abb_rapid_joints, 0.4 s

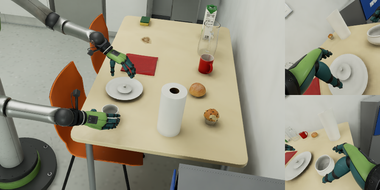R joints 30 13 -12 60 70 -44 5, 686 -130 85, 9 82 -56, 99 -11 -1, 96, tips 15 -12 123, 21 105 124, 4 106 125, -13 107 121, -28 105 102. L joints 34 23 -37 78 23 -44 17, 691 157 100, 26 -7 -96, -93 26 -27, 96, tips 15 13 123, 21 -106 124, 4 -106 125, -13 -106 121, -28 -101 104. Camera 982 -1077 1024, -11 76 -64, 98 19 6
T_ROB_R: MoveAbsJ [29.7,13.1,-12.0,59.5,69.6,-43.8,5.3], vmax, fine, tool0;
T_ROB_R: g_MoveTo 96.0;
T_ROB_R: Set_thumb [15.2,-12.0,122.8];
T_ROB_R: Set_index [21.2,105.3,124.4];
T_ROB_R: Set_middle [3.7,105.8,125.1];
T_ROB_R: Set_ring [-12.8,106.6,121.4];
T_ROB_R: Set_little [-27.9,104.5,102.1];
T_ROB_L: MoveAbsJ [34.5,23.4,-37.1,77.9,23.2,-43.7,17.4], vmax, fine, tool0;
T_ROB_L: g_MoveTo 96.0;
T_ROB_L: Set_thumb [14.9,12.5,122.8];
T_ROB_L: Set_index [21.0,-105.6,124.2];
T_ROB_L: Set_middle [4.1,-106.5,125.1];
T_ROB_L: Set_ring [-12.6,-106.3,121.3];
T_ROB_L: Set_little [-27.5,-101.3,103.9];

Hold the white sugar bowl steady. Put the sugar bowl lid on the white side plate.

T_ROB_R: MoveAbsJ [29.5,18.6,-10.3,66.8,69.8,-49.7,11.0], vmax, fine, tool0;
T_ROB_R: Set_thumb [15.3,-12.2,122.7];
T_ROB_R: Set_index [21.2,105.5,124.3];
T_ROB_R: Set_middle [3.8,106.0,125.1];
T_ROB_R: Set_ring [-12.7,106.8,121.4];
T_ROB_R: Set_little [-27.8,104.6,102.1];
T_ROB_L: MoveAbsJ [32.7,27.8,-35.5,90.7,23.6,-52.5,20.6], vmax, fine, tool0;
T_ROB_L: Set_thumb [15.0,12.1,122.6];
T_ROB_L: Set_index [21.0,-105.6,124.3];
T_ROB_L: Set_middle [4.2,-106.3,124.8];
T_ROB_L: Set_ring [-12.6,-106.5,121.2];
T_ROB_L: Set_little [-28.2,-104.1,101.8];
